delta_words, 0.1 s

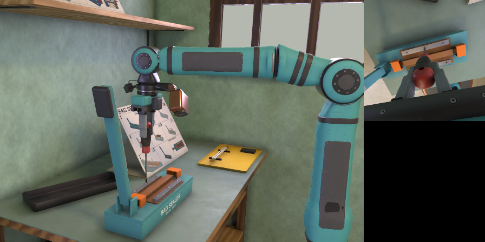R -103 261 1040, -1 100 0, 43 0 91, 31. Camera 1305, 1 21 98, 100 -3 0

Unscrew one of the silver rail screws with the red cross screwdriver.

R up 9 cw 13 close 9
